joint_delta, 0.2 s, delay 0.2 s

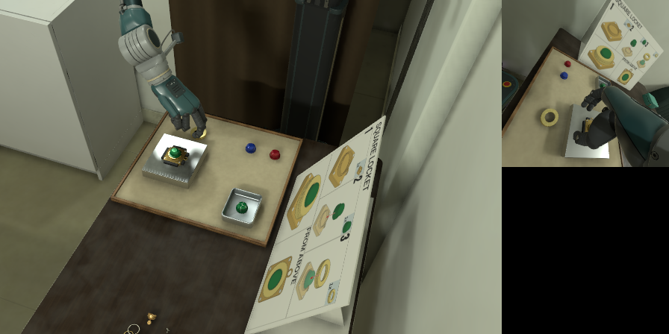R joints 55 51 -83 91 99 -45 -57, 485 -126 89, 1 -1 -100, 15 99 -1, 50, tips 15 14 125, 24 79 125, 7 79 125, -10 41 65, -22 40 59. Torso joints 773. Base. Camera 1157 337 901, -59 -25 -77, -44 90 4

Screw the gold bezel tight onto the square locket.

R490506503526533416359500t500500500i500500500m500500500r500499501l501499501 B500500500
